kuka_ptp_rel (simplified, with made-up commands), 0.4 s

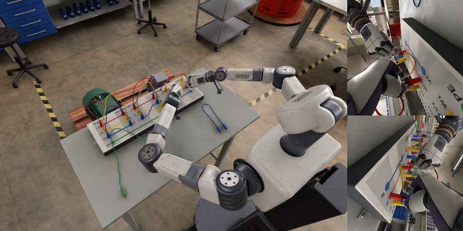R joints 74 41 -91 79 104 -15 -88, 715 -135 84, 79 5 -62, -2 100 6, 0, tips 11 41 123, 16 57 126, 6 45 63, -10 42 56, -22 42 51. L joints 64 24 -76 79 45 -28 -44, 712 0 87, 83 1 -56, -1 100 1, 0, tips 11 -39 124, 16 -56 126, 6 -45 63, -10 -43 56, -22 -41 51. Torso joints 707. Base. Camera 6 508 1043, 47 -36 -81, -58 -81 2

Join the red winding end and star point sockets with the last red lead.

R: PTP_REL {A1 1.85, A2 1.79, A3 -2.36, A4 3.66, A5 -2.51, A6 1.96, A7 4.19}
R: GRIP(0.1)
R: SET_ring({ring_x 0.4, ring_y 1.7, ring_z -0.8})
L: PTP_REL {A1 -0.84, A2 1.37, A3 1.00, A4 2.64, A5 -2.08, A6 -0.44, A7 1.50}
L: GRIP(0.5)
